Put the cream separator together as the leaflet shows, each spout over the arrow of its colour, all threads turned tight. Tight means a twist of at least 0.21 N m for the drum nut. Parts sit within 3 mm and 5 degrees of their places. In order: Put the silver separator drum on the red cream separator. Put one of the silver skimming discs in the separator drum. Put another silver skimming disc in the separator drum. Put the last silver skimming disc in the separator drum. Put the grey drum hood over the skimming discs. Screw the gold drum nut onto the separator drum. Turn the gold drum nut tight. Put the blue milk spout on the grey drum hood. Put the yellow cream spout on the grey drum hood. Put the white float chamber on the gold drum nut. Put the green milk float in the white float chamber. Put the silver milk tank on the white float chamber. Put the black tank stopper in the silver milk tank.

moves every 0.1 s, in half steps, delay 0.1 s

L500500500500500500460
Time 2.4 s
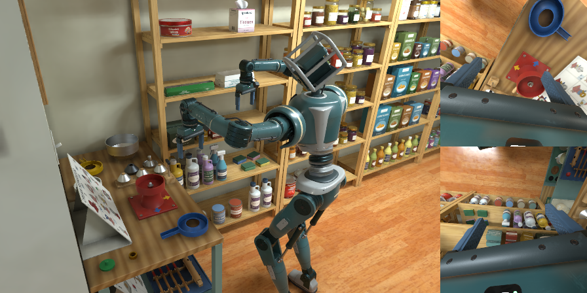C526 R535652677499600500432500426110e599608715 L470669577499600501432500426110e517621519

R510504506 L503508492499492498460
R527512514 L508518481496480497460
R549524530 L515534466496464495460
R572534541 L523552450494446492460
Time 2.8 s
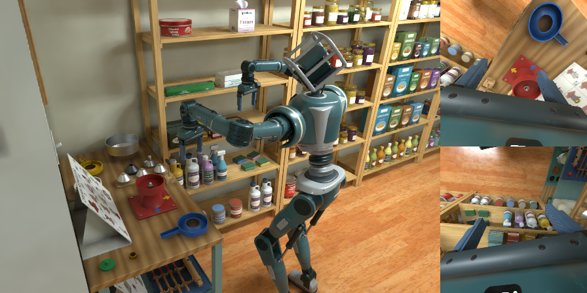C526 R540655680499600500432500426110e604609720 L472673573501600499444500417082e520618517

R586540550 L528564438494434487463
R590542550e590522550 L528566434494430487500
R590542550 L526562439497432488500
R588542551 L524558444499438489500
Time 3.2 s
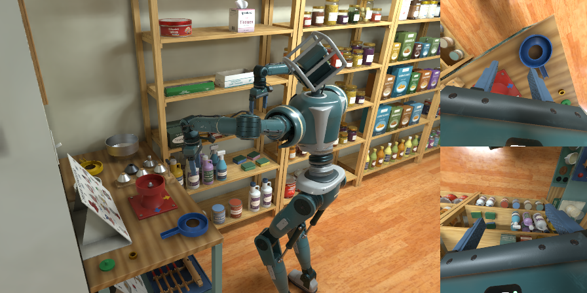C526 R556662689499600500432499426110e618613729 L477685562510599498484500401051e525612516

R589542553 L519546456500452491500
R588542551 L513530472499468494500
R590542550 L507514486498484496500
R588542551 L502506495499494498500
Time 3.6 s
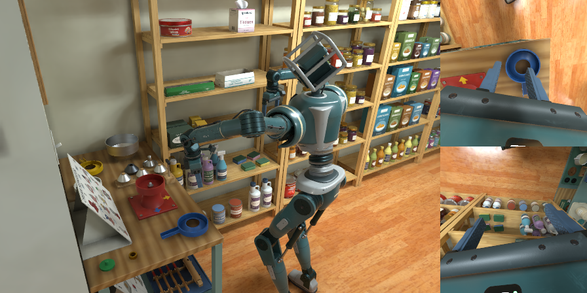C526 R575671701499600500432499426110e640621736 L481694554516599503516500401045e529610515

R588542551e609536493
R588542551e616534483
R588540551e609538473
R590542550e606540463
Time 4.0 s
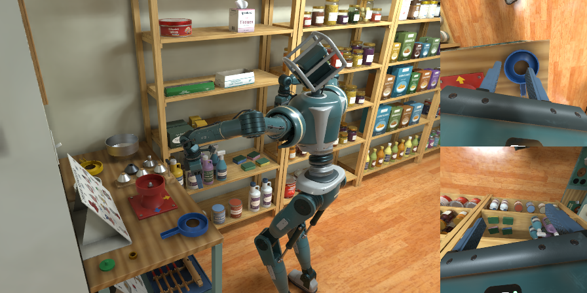C526 R597681713499600500432499426110e670631733 L481694553517599503518500402045e529610515

R588544547e607536454
R589546544
R589548540
R591554534499500498500
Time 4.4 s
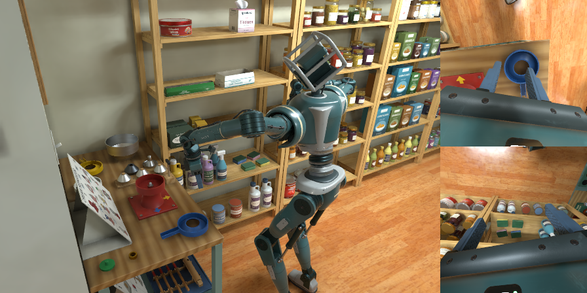C526 R613690722499600500432499426110e687637725 L481694553517599503517500402045e529610515

R590558526
R589560520
R587562512e561516423
R585568502e553514424
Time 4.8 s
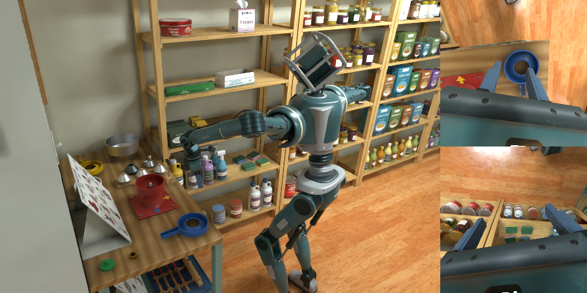C526 R633703728499600500433499426110e704642710 L481694553517599503517500402045e529610515

R581570493e545508426
R581572484 L500498500
R578572474
R577572466
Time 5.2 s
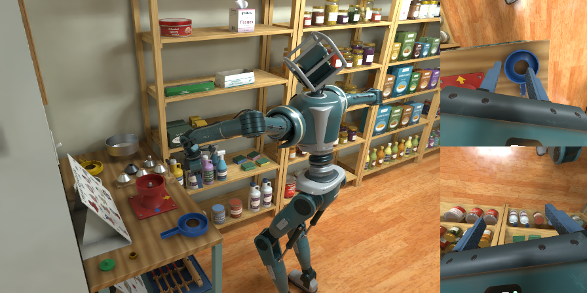C526 R652720725499600500433500426110e716643690 L481694553517599503517500402045e529610515

R575568458e523492432
R574564452e520494431
R572562446
R570560443e510474455
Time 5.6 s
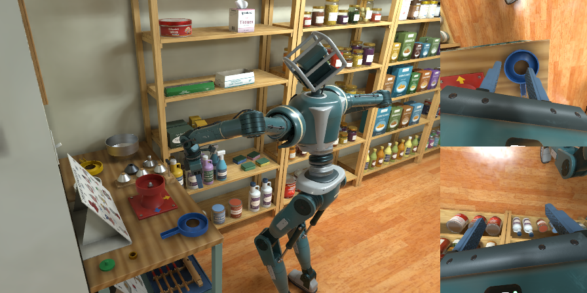C526 R668735715499600500433500426110e720640676 L481694553517599503517500402045e529610515

R569556436e502454481 L500500500
R568552433e499452494
R565548432e498464496
R559542432e501482484
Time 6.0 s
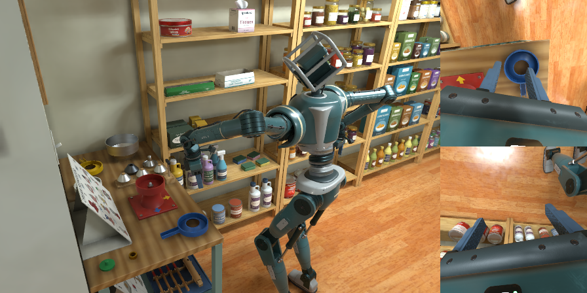C526 R681745703500600500433500426110e720633674 L481694553517599503517500402045e529610515

R547532445
R530520466e498490505
R516510482e493484532
Re495486527
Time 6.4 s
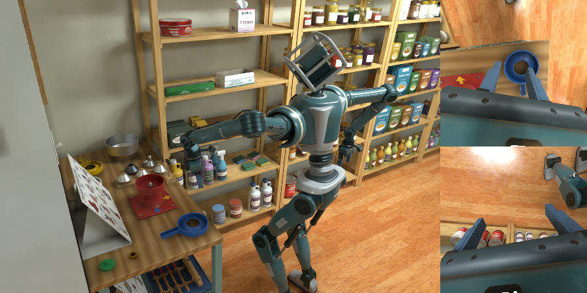C526 R690751693499600500433500426110e720630672 L481694553517599503517500402045e529610515

hold
R500500500
hold
B503501499
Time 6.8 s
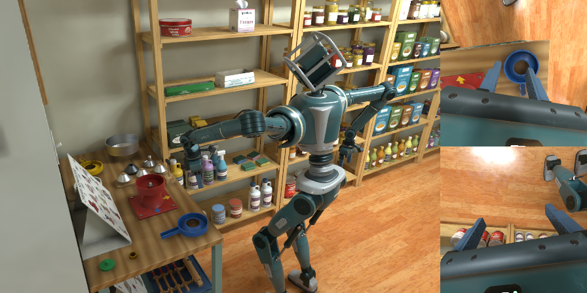C526 R690752692500600500433500426110e719629675 L481694553517599503517500402045e529610515

B513505498
B525510496
B538515494
B547519492
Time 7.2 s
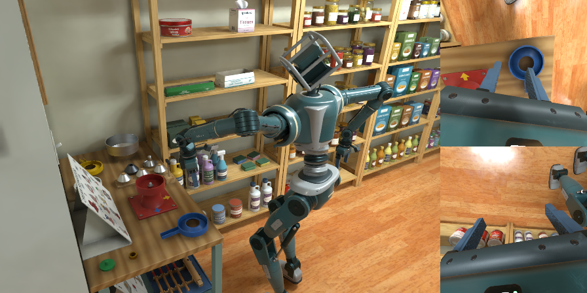C526 R684752695499600500432500427110e715629676 L473694557517599503516500401045e523609517

B554522491
B557523490
B558523490
B556523490
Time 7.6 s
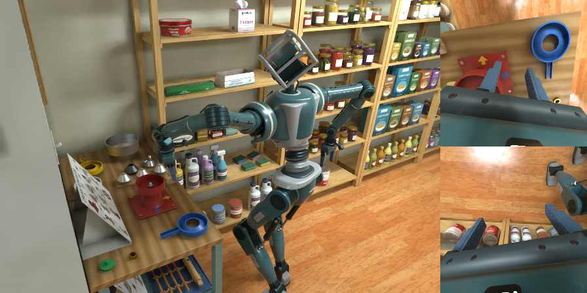C526 R660752703500600500430500429110e689629684 L445694572517599502513500401045e492610531

B552521491
B544518493
B534513495
B522509496
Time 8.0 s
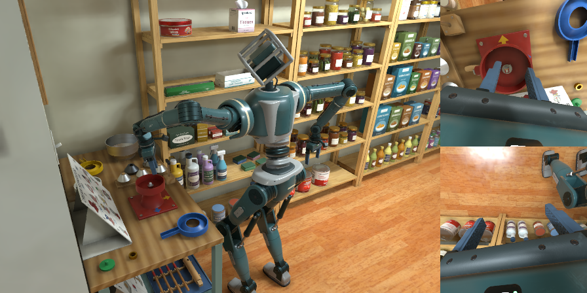C526 R642751709500600500428500430110e670629690 L424695583517598502511500401045e470610542

B509504498
hold
hold
hold
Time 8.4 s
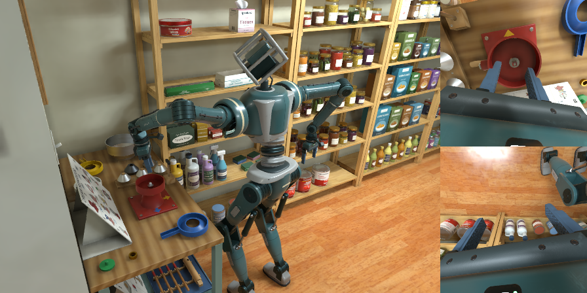C526 R640752710500600500428500431110e668629690 L422694584517599502511500401045e467610543

hold
R500500500
hold
hold
L495504518500494500500
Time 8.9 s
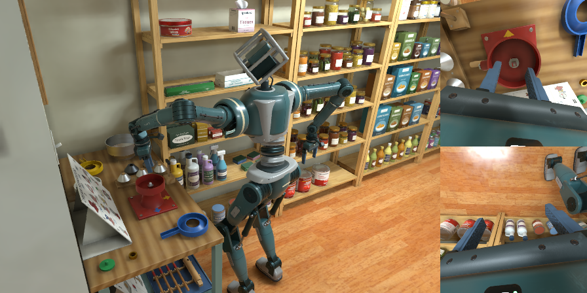C526 R641752710500600500428500431110e668629690 L422694584517599502511500401045e468610543

L492508539501488497500
L485516567500482496500
L480520589500476496500
L479524601500472496500
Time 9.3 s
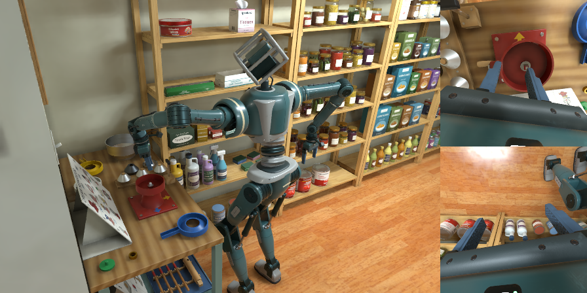C526 R640752710500600500428500431110e668629690 L420697595519598504521500402045e462614545

L478524603502470495500
L478524603503470496500
L477522601503470496500
L477522606503470496500
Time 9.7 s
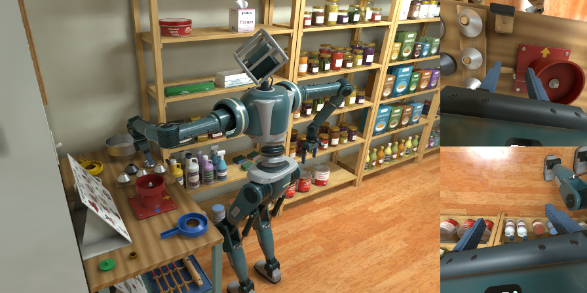C526 R640752710500600500428500431110e668629690 L415701616521597509541500409045e450638551

L478522608503472496500
L480522607503472496500
L479522605503472496500
L478522603503472496500
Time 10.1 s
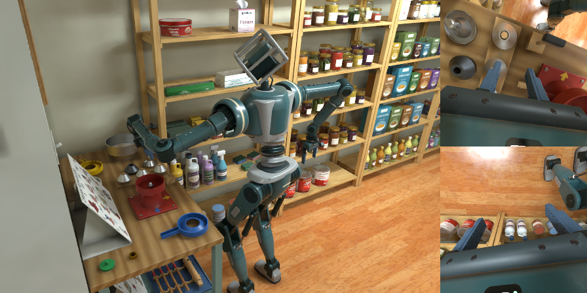C526 R640752710500600500428500431110e668629690 L410706639522596516560500420045e443663568

L476522604504472498500
L476522604504472498500
L477522601505472497500
L479522596506472499500
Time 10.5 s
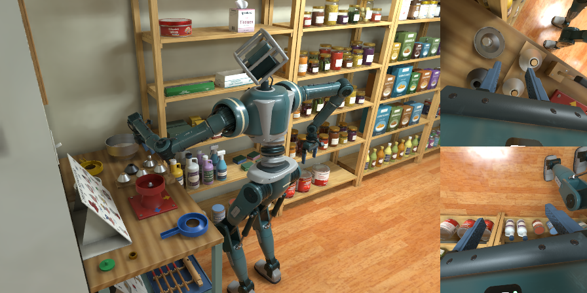C526 R640752710500600500428500431110e668629690 L404711663521595524577499437045e439672593

L480520585504476500500
L484514560503482501500
L488508536503490501500
L494504516
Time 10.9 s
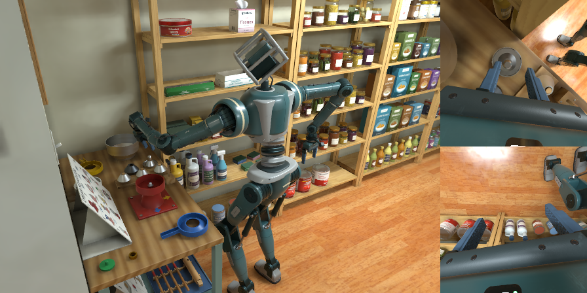C526 R640752710500600500428500431110e668629690 L401714676518594528585499447045e439673604

L498502505
hold
L500500500500498500500
hold
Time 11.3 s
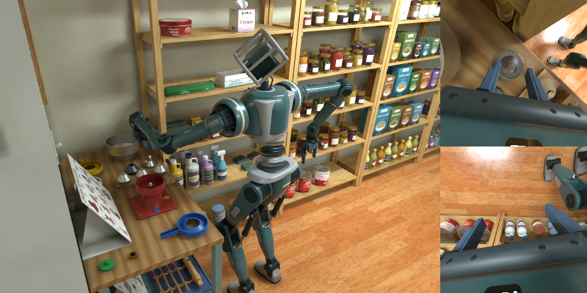C526 R640752710500600500428500431110e668629690 L400714678518594529586500448045e440673606

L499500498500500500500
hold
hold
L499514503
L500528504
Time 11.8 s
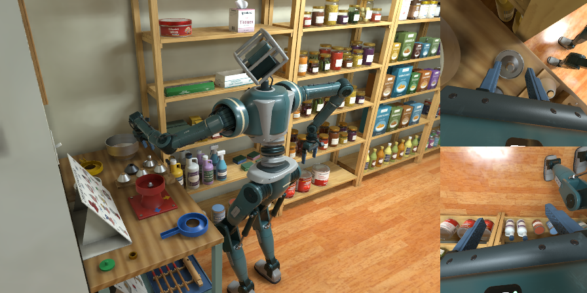C526 R640752710500600500428500431110e668629690 L400715678518594529586500448045e440673606

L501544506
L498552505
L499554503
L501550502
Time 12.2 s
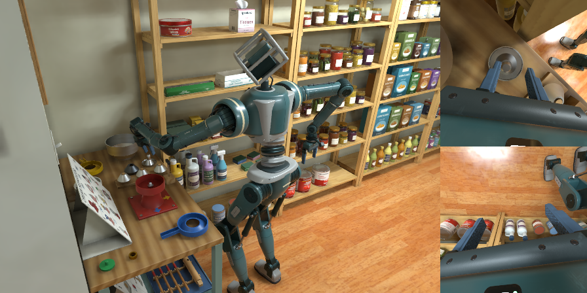C526 R640752710500600500428500431110e668629690 L400724679518594529586500448045e441675608

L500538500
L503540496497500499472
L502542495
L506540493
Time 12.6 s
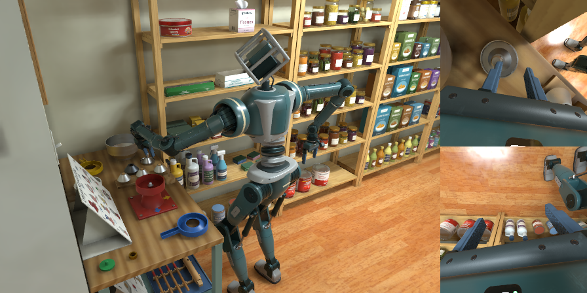C526 R641752710499600500428500431110e668629690 L399726680515593533586505449033e442677608

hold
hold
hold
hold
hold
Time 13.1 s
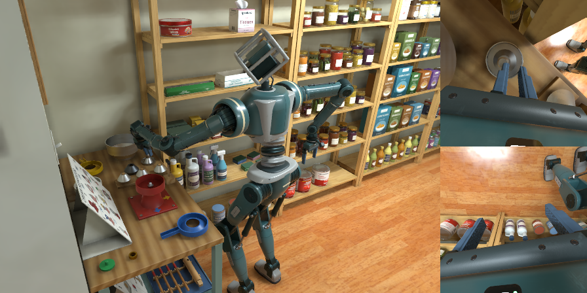C526 R641752710499600500428500431110e668629690 L398726681514593534586506449019e442677608

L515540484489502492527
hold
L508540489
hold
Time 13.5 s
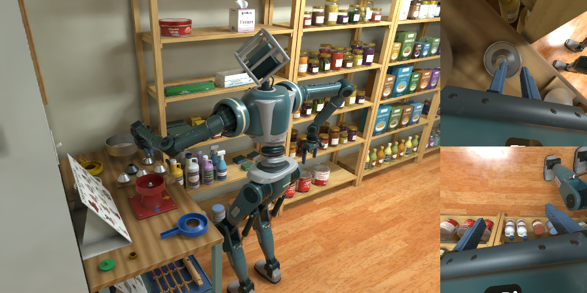C526 R641752710499600500428499431110e668629690 L400726680516593534585504448030e442678607

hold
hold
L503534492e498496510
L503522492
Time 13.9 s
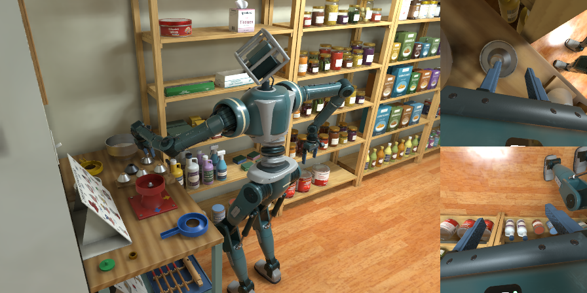C526 R641752710499600500428500431110e668629690 L400726680515593534585505448045e442677607

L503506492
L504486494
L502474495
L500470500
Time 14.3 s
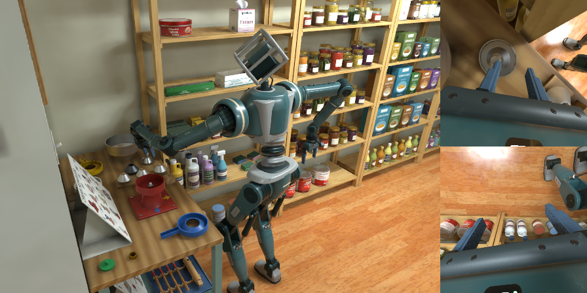C526 R640752710500600500428500431110e668629690 L400725679517594531585502448045e441676607

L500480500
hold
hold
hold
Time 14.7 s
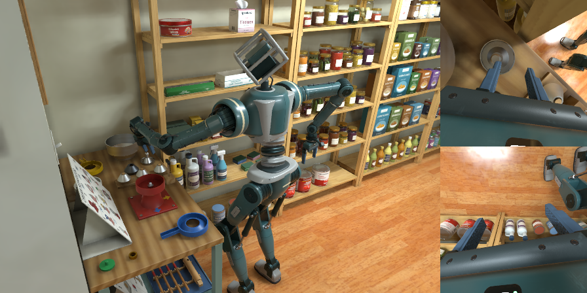C526 R640752710500600500428500431110e668629690 L400721679518594530586500448045e440675607

L494492510498492501500
L486482522498482501500
L479474534500472500500
L474470539500468500500
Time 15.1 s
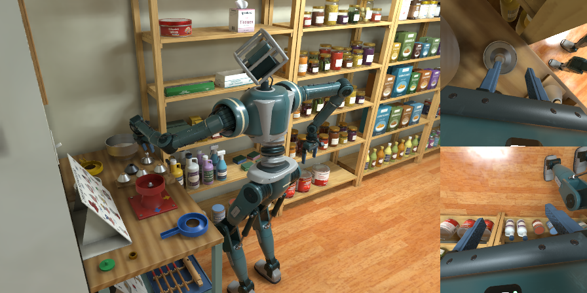C526 R640752710500600500428500431110e668629690 L398718682515594530590500456045e440673611

L478474533498472501500
L486482522498482501500
L494492510500492500500
hold
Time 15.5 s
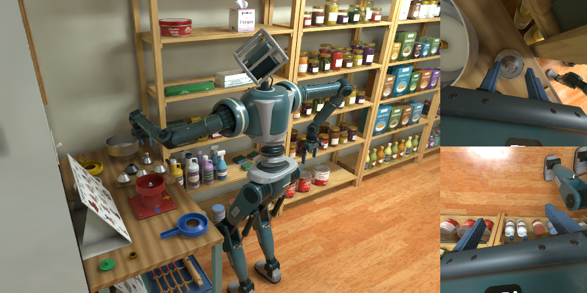C526 R640752710500600500428500431110e668629690 L394714688510594532596499472045e440670616

L500500500
hold
L500502500
L500514500
L500528500501500502500
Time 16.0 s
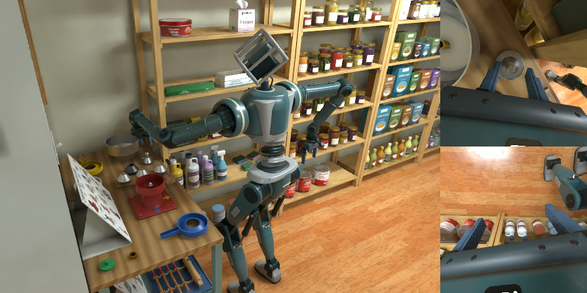C526 R640752710500600500428500431110e668629690 L394714688510594533596499472045e440671616

L501544502
L501554502
L501556502
L500552500
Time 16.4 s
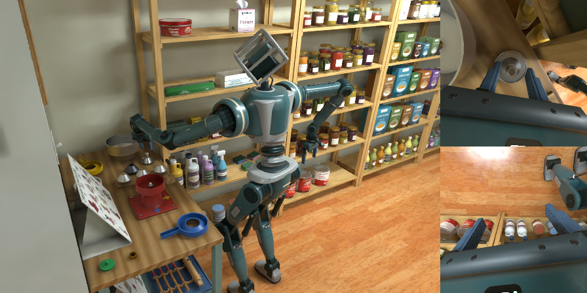C526 R640752710500600500428500431110e668629690 L394723688509594533596500472045e442674617

L500540500
L502526499
L500512500
hold
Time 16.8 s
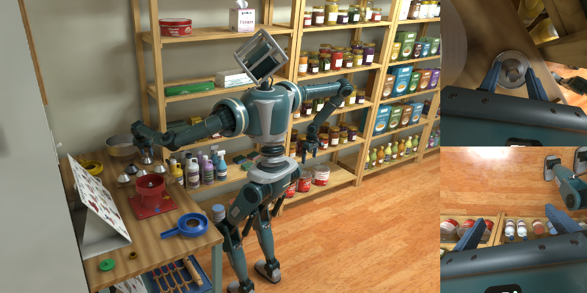C526 R640752710500600500428500431110e668629690 L394731688509594533596500472045e443676618

hold
L500500500500500500471
hold
hold
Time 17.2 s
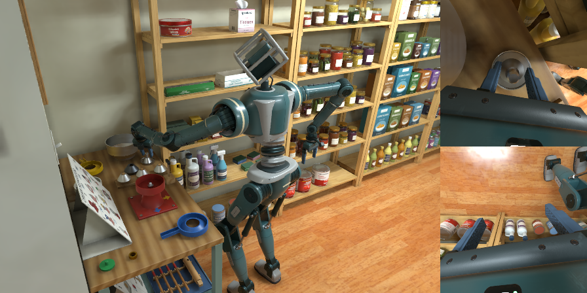C526 R640752710500600500428500431110e668629690 L394731688509594533596500472035e443676619

hold
hold
hold
hold
L500500500500500500496
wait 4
L500480500
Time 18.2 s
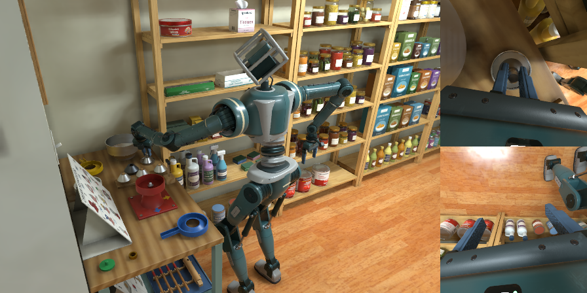C526 R640752710500600500428500431110e668629690 L394731688509594533596500472020e443676619

L499456498
L499420494
L503400483e480474463
L508404456e482480438
